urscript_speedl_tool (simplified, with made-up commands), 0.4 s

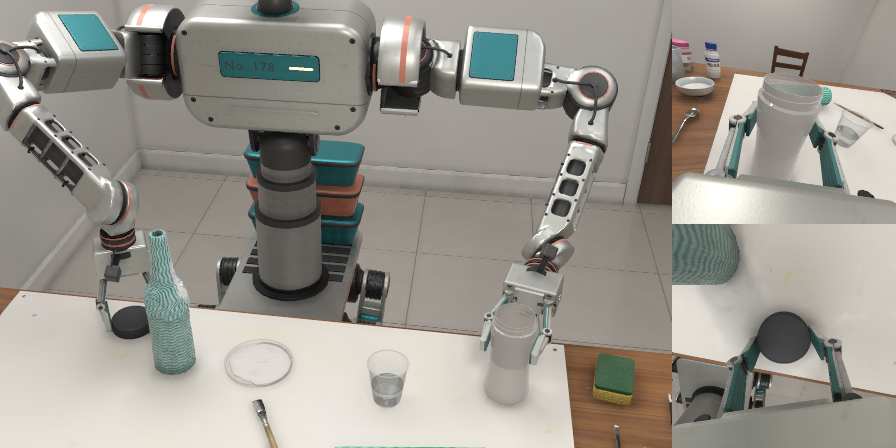R -409 1007 1291, 0 100 0, -96 0 -28, 79. L 292 920 1094, -42 14 -89, -90 0 43, 74. Camera 1030, 0 52 85, 100 1 0

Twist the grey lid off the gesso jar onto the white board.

right: speedl(in_tool([0.000, 0.000, -0.002, 0.00, 0.00, 0.00]), a=5)
right: rq_move(78)
left: speedl(in_tool([-0.001, 0.000, 0.000, 0.00, 0.00, 0.00]), a=5)
left: rq_move(51)
